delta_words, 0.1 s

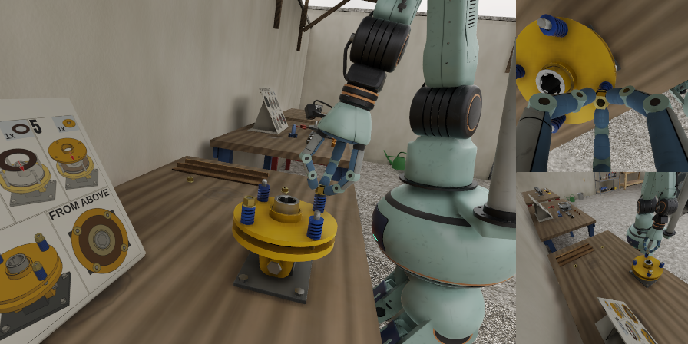R 138 168 535, -20 98 0, 97 20 14, 15, tips 0 -17 145, 13 7 144, -14 8 144. Base. Camera 1145, 3 28 96, 99 -11 0

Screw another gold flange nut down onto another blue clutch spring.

R left 1 near 1 tipright 5 close 1t500500500i500500500m501499500
